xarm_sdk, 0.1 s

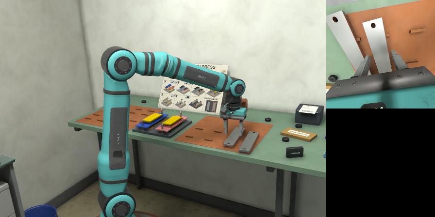R 413 -482 43, 0 0 -100, 24 97 0, 59. Base. Camera -1101 -532 683, 92 23 -32, 22 -97 -7
arm.set_servo_cartesian([413.2, -481.8, 42.7, 179.8, -0.1, 165.9])
arm.set_gripper_position(456)
base.move(0.0, 0.0, 0.0)

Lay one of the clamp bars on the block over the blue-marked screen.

arm.set_servo_cartesian([413.5, -481.8, 27.2, 179.8, -0.1, 165.9])
base.move(-0.1, 0.0, 0.0)
